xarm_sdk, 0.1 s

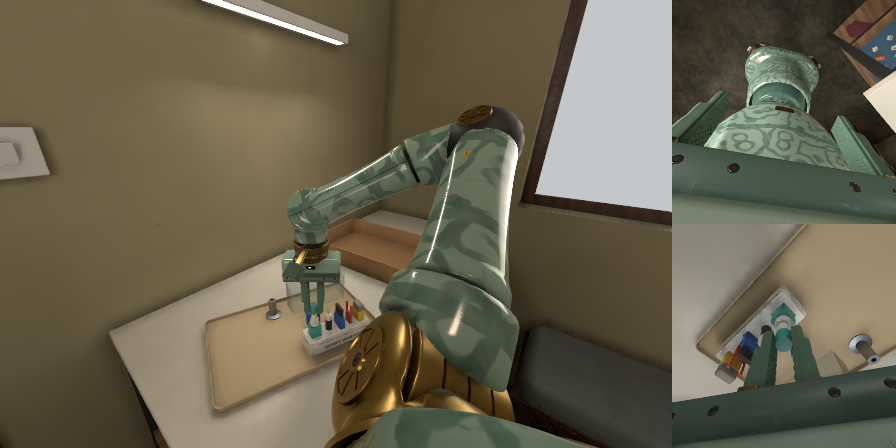R 278 -541 109, 0 0 -100, 99 13 0, 17. L 325 35 235, -12 -1 -99, 0 -100 1, 110. Base. Head -81 21. Camera 157 -92 470, 15 -92 -36, -99 -16 0
right.set_servo_cartesian([278.2, -541.2, 108.7, -179.8, -0.1, 97.6])
right.set_gripper_position(128)
left.set_servo_cartesian([324.7, 35.5, 235.3, 179.6, 7.1, 0.1])
left.set_gripper_position(850)
base.move(0.0, 0.0, 0.0)
head.move(-80.6, 20.8)

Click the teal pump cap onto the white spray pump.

right.set_servo_cartesian([277.4, -540.6, 102.2, -179.8, -0.2, 97.6])
right.set_gripper_position(71)
left.set_servo_cartesian([324.7, 35.2, 235.3, 179.6, 7.1, 0.1])
base.move(0.1, 0.0, 0.0)
